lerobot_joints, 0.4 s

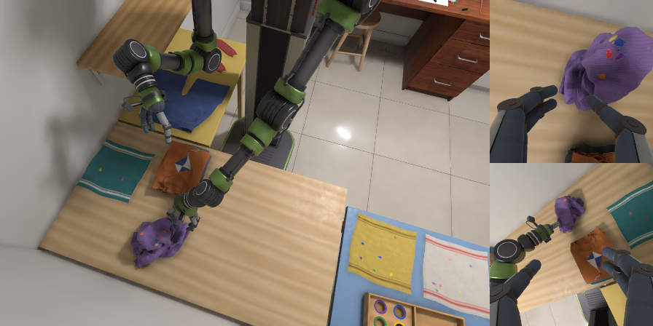R joints 16 -1 134 56 -94 110, 503 -206 373, 47 17 -87, -27 -91 -32, 92, tips 0 -55 145, 12 54 147, -12 54 147. L joints -21 35 38 53 -40 75, 710 -73 105, 45 -9 -89, 7 -99 13, 42, tips 0 30 146, 12 -29 146, -12 -29 147. Torso joints 717. Base. Camera 785 203 1081, -38 -14 -91, -38 93 1
{"right_j1.pos": 16.1, "right_j2.pos": -1.4, "right_j3.pos": 133.6, "right_j4.pos": 56.5, "right_j5.pos": -94.1, "right_j6.pos": 110.4, "right_grip.pos": 73, "right_thumb_x.pos": 0.0, "right_thumb_y.pos": -54.8, "right_thumb_z.pos": 145.4, "right_index_x.pos": 11.5, "right_index_y.pos": 53.7, "right_index_z.pos": 146.8, "right_middle_x.pos": -11.5, "right_middle_y.pos": 54.0, "right_middle_z.pos": 146.6, "left_j1.pos": -21.3, "left_j2.pos": 34.9, "left_j3.pos": 38.1, "left_j4.pos": 52.9, "left_j5.pos": -40.1, "left_j6.pos": 75.4, "left_grip.pos": 33, "left_thumb_x.pos": 0.0, "left_thumb_y.pos": 30.3, "left_thumb_z.pos": 145.8, "left_index_x.pos": 11.5, "left_index_y.pos": -28.7, "left_index_z.pos": 146.3, "left_middle_x.pos": -11.5, "left_middle_y.pos": -28.8, "left_middle_z.pos": 146.9, "t1.pos": 717.0, "forward.pos": 0.0, "left.pos": 0.0, "turn_left.pos": 0.0}

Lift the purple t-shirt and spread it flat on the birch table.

{"right_j1.pos": 16.2, "right_j2.pos": -1.4, "right_j3.pos": 133.5, "right_j4.pos": 56.5, "right_j5.pos": -94.1, "right_j6.pos": 110.3, "right_grip.pos": 73, "right_thumb_x.pos": 0.0, "right_thumb_y.pos": -54.9, "right_thumb_z.pos": 145.3, "right_index_x.pos": 11.5, "right_index_y.pos": 54.6, "right_index_z.pos": 146.6, "right_middle_x.pos": -11.5, "right_middle_y.pos": 54.4, "right_middle_z.pos": 146.5, "left_j1.pos": -21.4, "left_j2.pos": 34.7, "left_j3.pos": 38.2, "left_j4.pos": 52.8, "left_j5.pos": -40.1, "left_j6.pos": 75.5, "left_grip.pos": 33, "left_thumb_x.pos": 0.0, "left_thumb_y.pos": 30.3, "left_thumb_z.pos": 145.9, "left_index_x.pos": 11.5, "left_index_y.pos": -28.8, "left_index_z.pos": 146.2, "left_middle_x.pos": -11.5, "left_middle_y.pos": -28.7, "left_middle_z.pos": 147.0, "t1.pos": 708.9, "forward.pos": 0.2, "left.pos": 0.0, "turn_left.pos": 0.0}
